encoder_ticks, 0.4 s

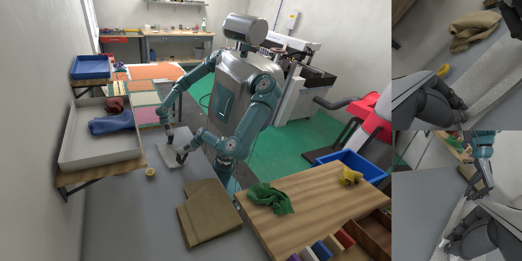R joints 43 32 -71 74 93 -50 -72, 404 -109 26, 0 5 -100, -6 100 5, 0, tips 17 35 126, 21 50 125, 7 48 125. L joints 44 25 -98 100 -5 -77 102, 387 81 25, 11 1 -99, -99 -8 -11, 0, tips 14 -37 125, 22 -48 125, 8 -50 126. Torso joints 427. Base. Camera 667 834 860, -35 -73 -59, -92 38 7
2542,2411,1235,2892,3105,1477,1223,0,17,35,126,21,50,125,7,48,125,2553,2338,930,3181,1993,1167,3210,0,14,-37,125,22,-48,125,8,-50,126,427,0,0,2048

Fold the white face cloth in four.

2541,2410,1238,2883,3108,1475,1213,0,19,62,114,20,36,118,5,43,121,2551,2338,930,3181,1991,1167,3212,0,18,-63,114,19,-35,119,5,-44,122,427,0,0,2048
